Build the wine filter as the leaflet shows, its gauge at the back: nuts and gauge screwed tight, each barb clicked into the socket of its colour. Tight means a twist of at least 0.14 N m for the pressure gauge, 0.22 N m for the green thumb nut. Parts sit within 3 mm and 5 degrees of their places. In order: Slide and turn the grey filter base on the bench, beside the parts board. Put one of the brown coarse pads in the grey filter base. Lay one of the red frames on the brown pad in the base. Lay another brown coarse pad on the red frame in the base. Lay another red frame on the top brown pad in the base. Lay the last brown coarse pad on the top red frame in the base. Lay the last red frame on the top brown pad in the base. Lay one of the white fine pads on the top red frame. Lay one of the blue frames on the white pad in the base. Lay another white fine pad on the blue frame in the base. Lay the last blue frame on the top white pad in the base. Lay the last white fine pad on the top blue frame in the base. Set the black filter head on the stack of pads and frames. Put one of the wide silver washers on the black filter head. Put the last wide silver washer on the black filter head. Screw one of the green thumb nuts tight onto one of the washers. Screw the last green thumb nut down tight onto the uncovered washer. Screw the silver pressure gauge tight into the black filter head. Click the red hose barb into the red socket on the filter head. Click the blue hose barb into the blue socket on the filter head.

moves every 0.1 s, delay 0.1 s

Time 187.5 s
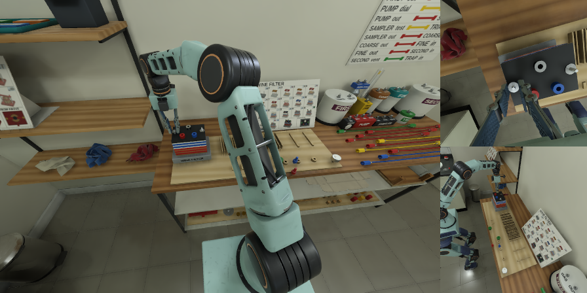C546 R446607386501600501599499511023e505522323

R500503500500500500512
hold
hold
hold
hold
R500494500
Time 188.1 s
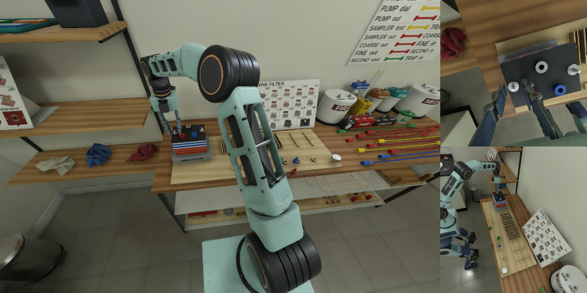C546 R446608386501600501599498511035e505522323

R502488500500500500513
R508481497500498500500
R517477494500494500500
R532480490500489500500
R546488485500485500500
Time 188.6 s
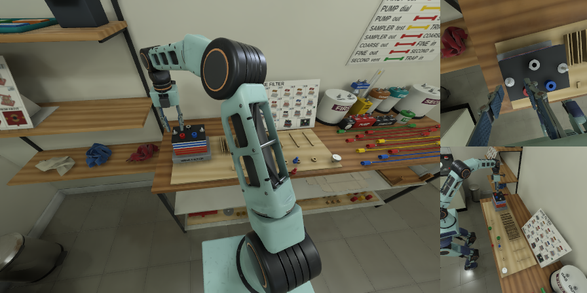C546 R452599384501600501598499518048e511515318

R554498482500483500500e538474475
R556506481499482500500
R556514482499481499500
R555518482499481499500
R554521481499482500500
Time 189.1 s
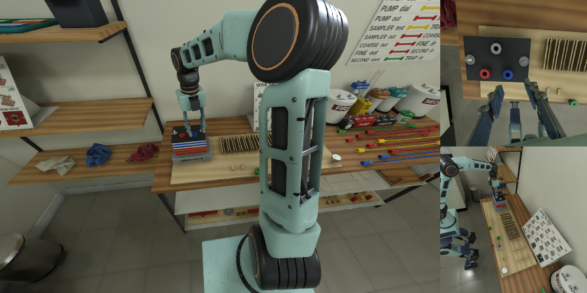C546 R481602375501600501587499549048e528503303

R555522482499482500500
R554522483499482499500
R555522483500482499500
R554522482500482499500
R555523481499481499500
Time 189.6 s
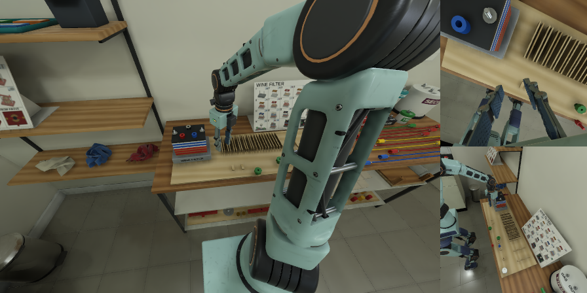C546 R511614365500600501565499576048e537499292

R554523483499482499500
R553524483500482499500
R551524483500483499500
R546523484500484499500
R535518488500488499500
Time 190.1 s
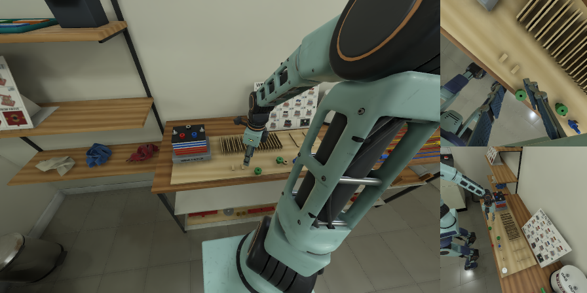C546 R540627356500600500537500593048e544499290

R522510493500493499500
R510504497500497499500
hold
R500500500
R500500500
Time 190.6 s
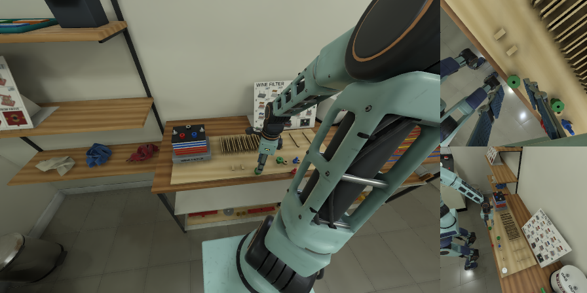C546 R548631353501600500528500596048e546499290

R500501500499501500500
R500505500499507500500
R500510501500513500500
R500516500500515500500
R501521500500514500500
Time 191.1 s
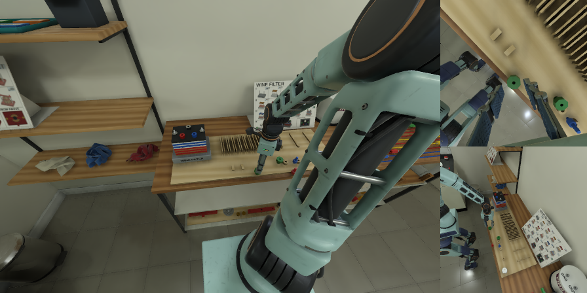C546 R548634353501600499540500592048e547501294

R500520500500509500500
R500513500
R500506499
hold
hold
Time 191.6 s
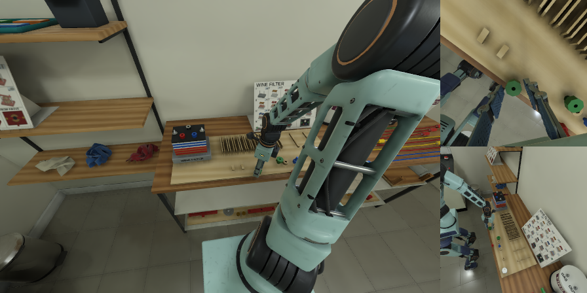C546 R548641353501600499550500587048e549503298

R500499500500500500460
R500500500500500500460
R500500501500500500460
R500500500500500500463
hold
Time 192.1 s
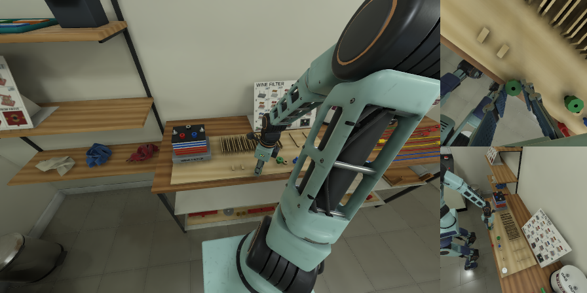C546 R548641353501600499550500587033e549503298

hold
hold
hold
R499495501500499500500
R497488502500497500500
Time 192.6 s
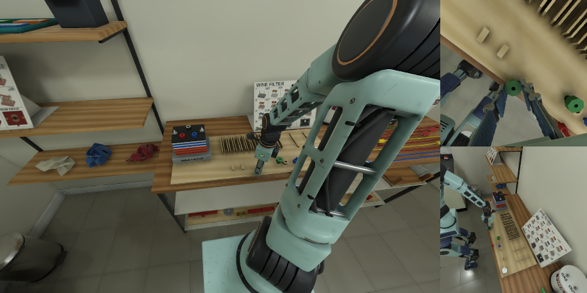C546 R548641353501600499549500587032e549503298

R490479505500491500500
R482472509500484500500
R474469514500476500500
R468469517500470501500e495497493
R465469518500467501500e497499497
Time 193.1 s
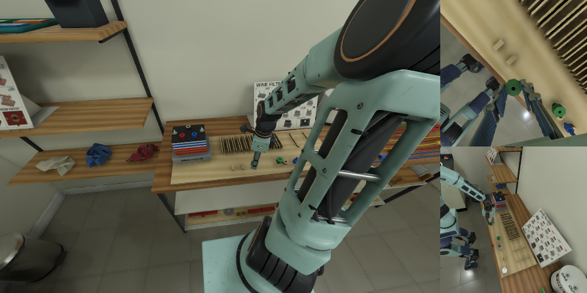C546 R539628358501600500521500598032e544500292

R465471518500467500500
R463472519500467500500
R464474518500467501500
R465476518500467501500
R465477518500467501500
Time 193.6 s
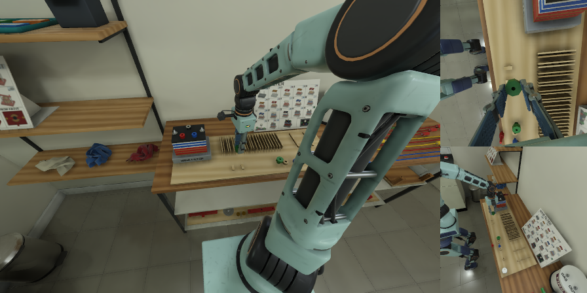C546 R519612368501600500459500591032e543500295

R465479519500468500500
R465480519500468500500
R464481518500467500500
R464482518501467501500
R464484518501467501500
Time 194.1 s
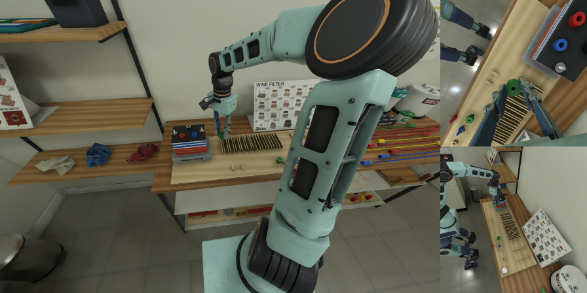C546 R500600378501600500414501550032e542506307

R465485519501467500500
R466487518500469500500
R469489516500472500500
R477493512501479501500
R486496507501487501500
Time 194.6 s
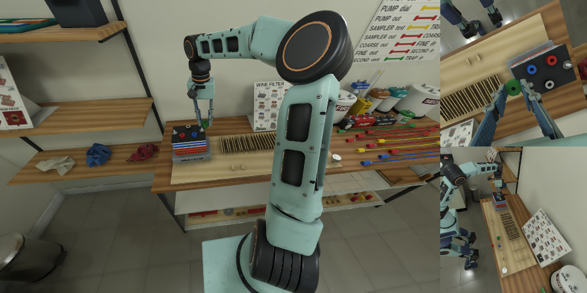C546 R482593387501600500400501495032e537514320

R494498503501494500500
R498499501500498500500
hold
R500500500
R500501500
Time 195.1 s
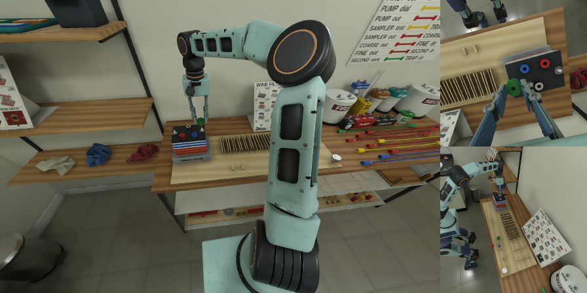C546 R479592388501600501401501486032e536515321

R500504502
R500506505
R500508507
R500509507
R500508505
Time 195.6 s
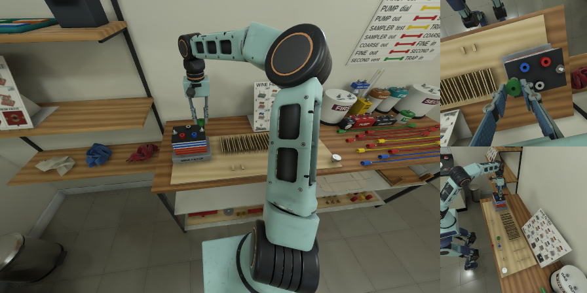C546 R479595390501600500401501486032e536518324

R500505503
R500504501
R500505500
R500507499
R500508499
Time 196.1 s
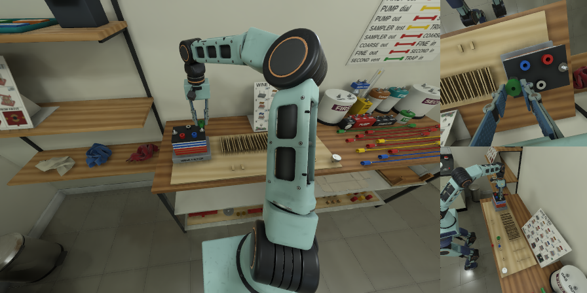C546 R479599391501600501401501486032e536518325

R500506500
R500504500
R500503500
hold
hold
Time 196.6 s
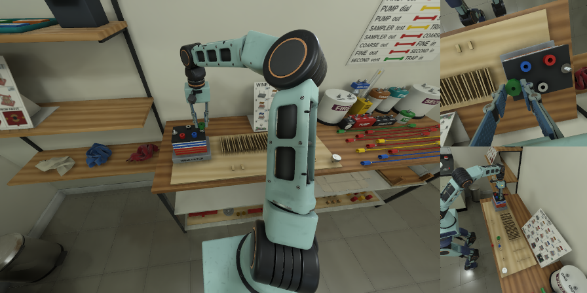C546 R479601391501600501401501487032e536519325

hold
R501501500
R501502500
R501503499
R501503499500503500500
R501502499499522500500e498499500
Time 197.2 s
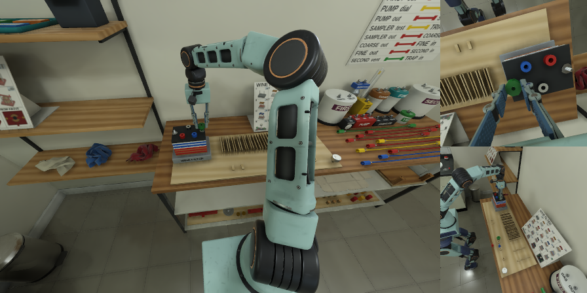C546 R479602391501600501401501488032e536519325

R501501499499542500500
R501501499499550500500
R501501499499552500500
R501502499499552500500
R501502499500553500500
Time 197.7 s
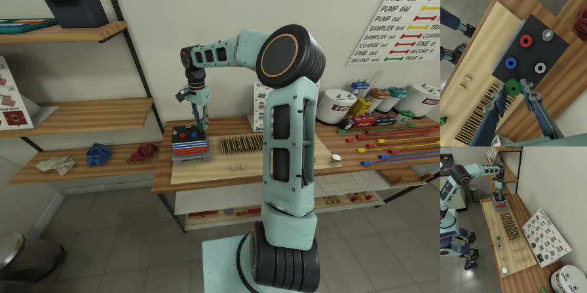C546 R479603391501600501428500569032e531516322

R500502499500553501500
R500502500500552501500
R500502500500553501500
R500502500500553501500
R500502500500553500500e493498496
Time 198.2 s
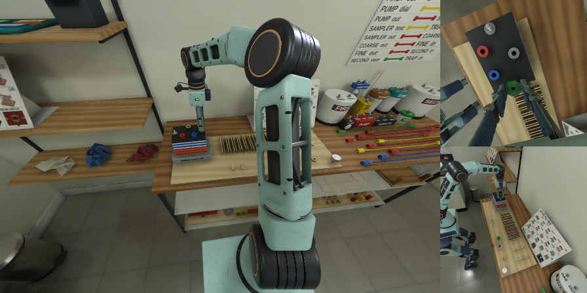C546 R479603391501600500518499598032e525513319

R500502500500553500500
R500502501500553501500
R500502501500553500500
R500502501500552500500
R500502501501553500500
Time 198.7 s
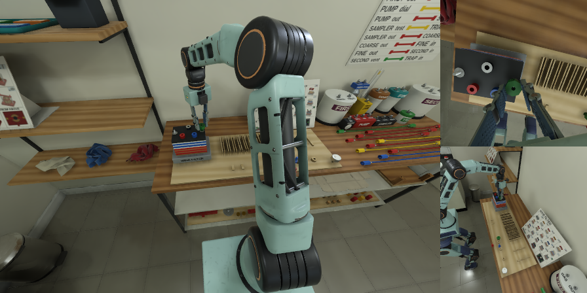C546 R479602391501600500592499540032e520512317

R501502501501552500500
R501503501500553500500
R501503501500553500500
R501503501501553500500
R501503501501552500500
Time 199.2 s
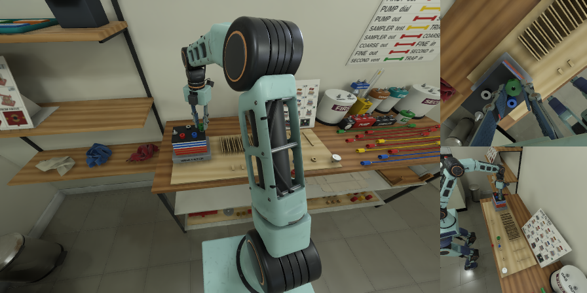C546 R479602391501600500584499446032e515511314

R502503501500552500500
R502503501500553500500
R502503501500553500500
R502503501500553500500
R502503501500552499500
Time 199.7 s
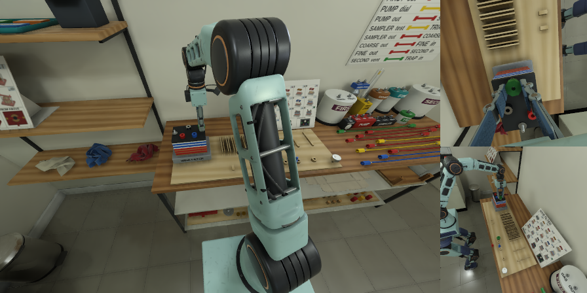C546 R479602391500600500502500400032e510511312

R502503500500553499500e494500497
R502503500500549500500
R502503500500531500500
R502503500500511499500
hold
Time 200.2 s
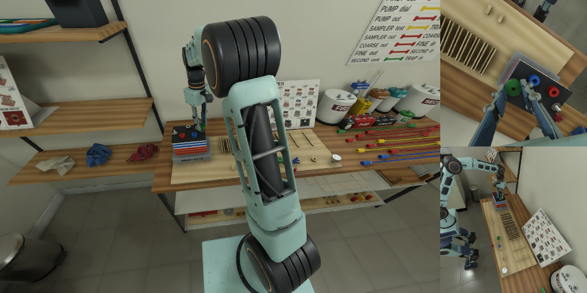C546 R479602391500600500440501420032e507511311

hold
R502503500500500500514
R502503500500500500512
hold
hold
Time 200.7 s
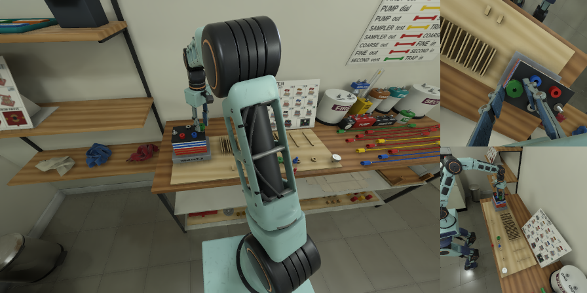C546 R479603391500600500440500420044e508511311

R500500500500497499500
R500500500500478499500
R499500499500459500500
R500500500500450500500
R501500500500448500500
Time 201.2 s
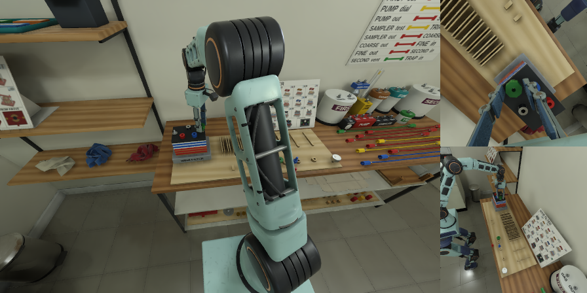C546 R479603391501600500487501401044e510511312

R500500500500448500500
R500499500500448500500
R500500500500449500500
R500500500500449500500
R500500500500449500500
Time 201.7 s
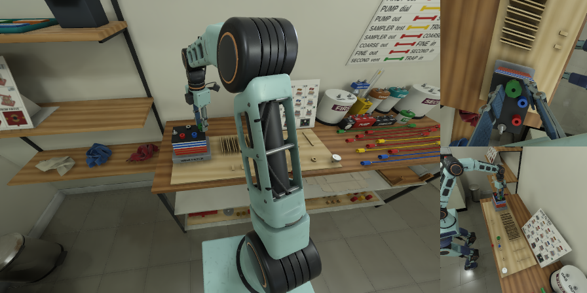C546 R479603391501600501575500434044e514511313

R500500500500448500500
R500500500499449500500
R500500500499449500500
R500500500500448500500
R500500500500448500500
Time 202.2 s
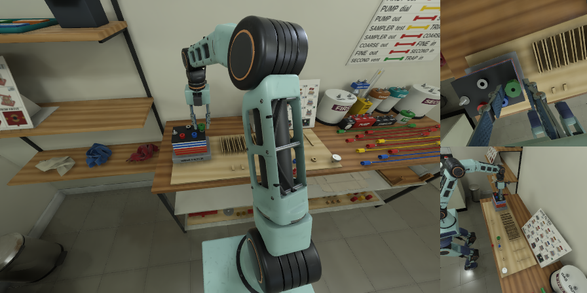C546 R479603391501600500597499526044e519512316

R500500500500448500500e512503506
R500500500500449500500
R500500500500449500500
R500500500500448500500
R500500500500448500500
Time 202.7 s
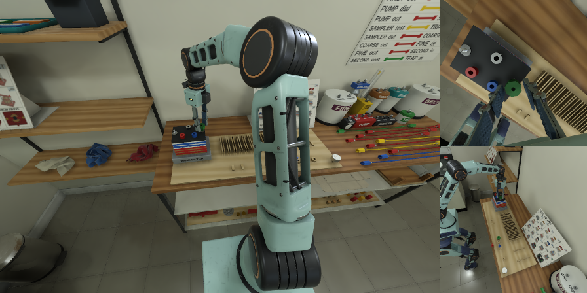C546 R479603391501600500532499595044e525513319

R500500500500449500500
R500500500500448500500
R500500500500448500500
R500500500500448500500
R500500500500448500500e513506508
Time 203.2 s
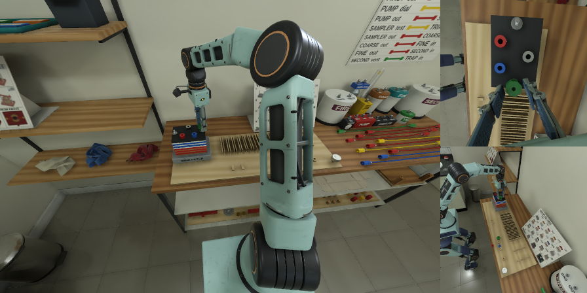C546 R479603391501600500439500580044e530515322

R500500500500448500500
R501500500500449500500
R500500500500449500500
R500500500500451500500
R500500501500470500500
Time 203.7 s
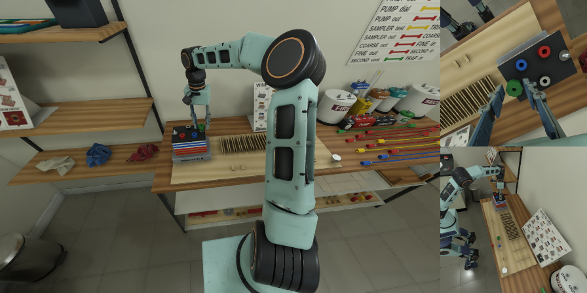C546 R479603391501600500400501495044e536519326

hold
R500500500500499500500
R500500499500500500460
R500500500500500500460
R500500500500500500460
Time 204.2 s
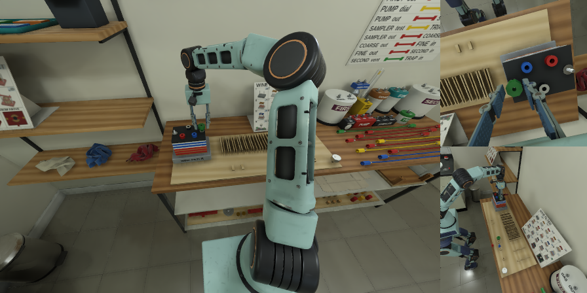C546 R479603391501600500401501486034e536520326

R501500500500500500466
hold
hold
R501500500500504500500
R501501500500522500500
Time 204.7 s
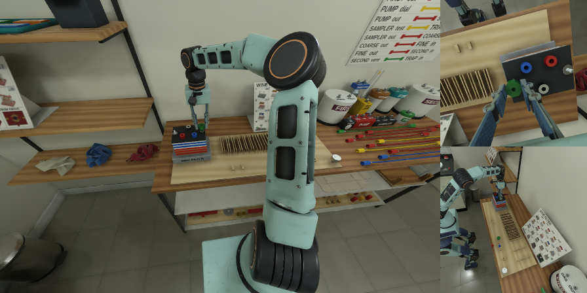C546 R479603391501600500401501488032e536519326

R501501500500542500500
R501501500500551500500
R501501500500553500500
R501501500500553500500e491495494
R501501500500552500500
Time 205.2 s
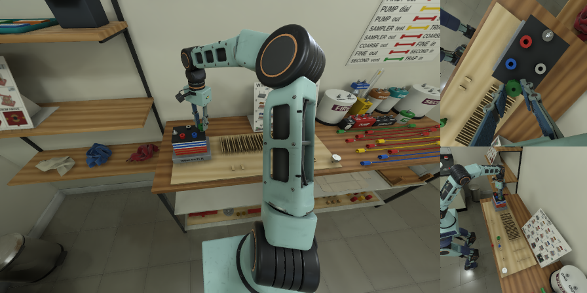C546 R479603391501600500428500570032e531516322

R501501500500552500500
R501501500500553500500
R501501500500552500500
R501501500500552500500
R501502500500552500500
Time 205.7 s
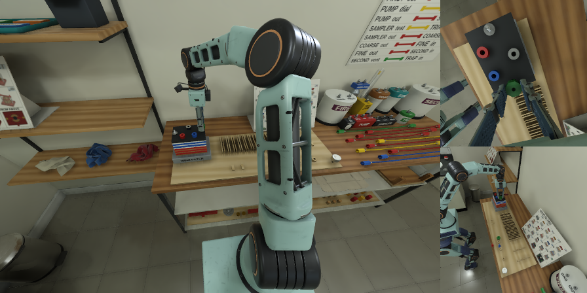C546 R479603391501600500518500598032e525513319

R501502500500552500500
R501502500500551500500
R501502500500552500500
R501502500500552500500
R501502500500552500500
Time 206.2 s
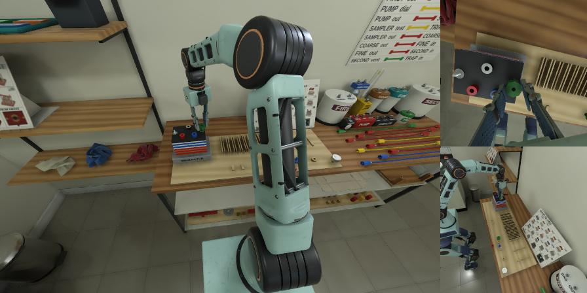C546 R479603391501600500592499539032e520512316

R501502500500552500500e494499497
R501502500500552500500
R501502500500552500500
R501502500500552500500
R501502500500553500500
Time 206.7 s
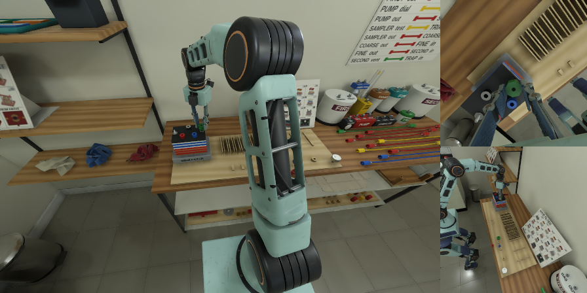C546 R479603391501600500584499446032e515511314

R501502500500552500500
R501502500500552500500
R501503500500553500500
R501503500500552500500
R501503500500552500500
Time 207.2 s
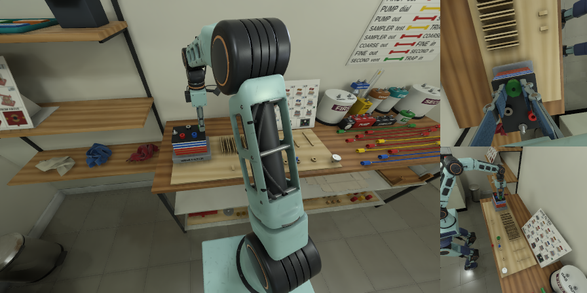C546 R479603391501600500501500400032e510511312

R501503500500552500500
R501503500500549500500
R501503500500530500500
hold
hold
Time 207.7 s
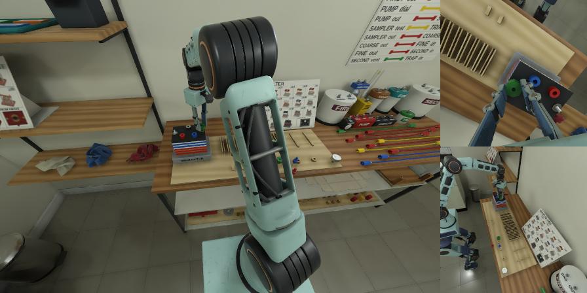C546 R479603391501600500440500420032e507511311

R501503500500500500500
R501503500500500500515
R501503500500500500512
hold
hold
R499499500501496500500
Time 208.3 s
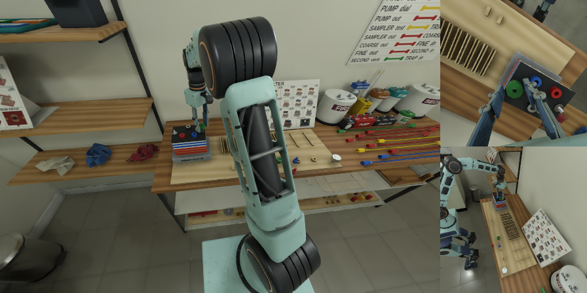C546 R479604391501600500439500421044e507511311

R499499500501478500500
R500500500500458500500
R501500501500450500500
R500500501500449500500
R499499500500448500500e512500505
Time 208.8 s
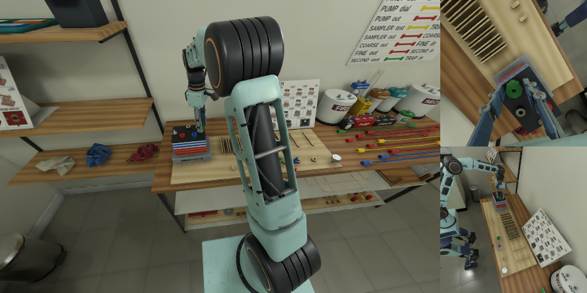C546 R479604391501600501497501400044e510511312

R499500500500448500500
R501500500500448500500
R500500499500448500500
R500500500500448500500
R500500500500449500500
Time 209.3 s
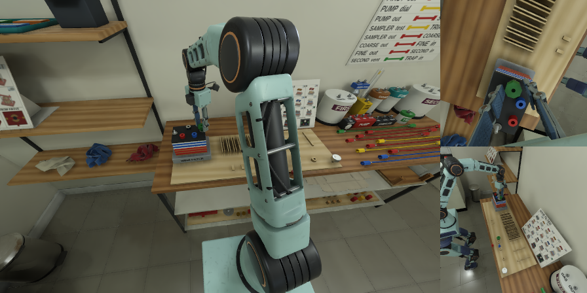C546 R479603391501600501581500442044e516511314

R500500500500448500500
R500500500500448500500
R500500500500448499500
R500500500500448499500
R500500500500449500500
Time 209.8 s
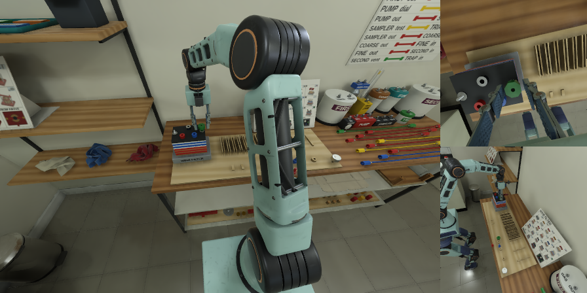C546 R479603391501600501594499535044e520512316

R500500500499448500500
R500500500499448500500e512504507
R500500500500449500500
R501500500500449500500
R500500500500448500500
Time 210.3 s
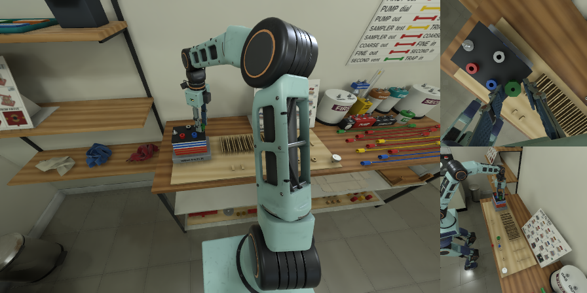C546 R479604391501600500523500597044e526514319

R500500500500448500500
R500500500500449500500
R500500500500448500500
R500500500500448500500e513506507
R500500500500448500500
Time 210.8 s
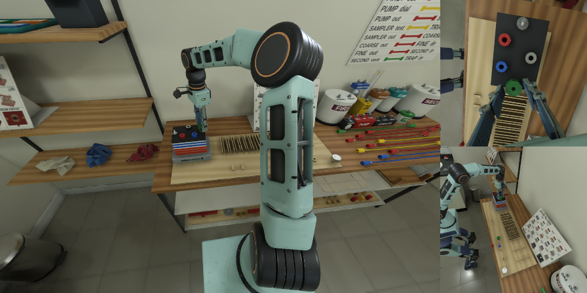C546 R479603391501600500432501573044e532516323

R500500500500448500500
R500500500500448500500
R500500500500452500500
R500500500500470500500
hold
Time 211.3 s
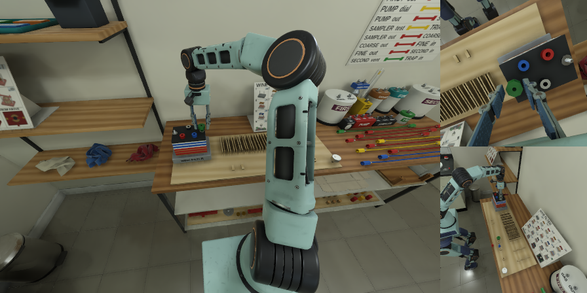C546 R479604391501600500401501490044e536520326

hold
R500500500500500500460
R500500500500500500460
R500500500500500500460
R500500500500500500462
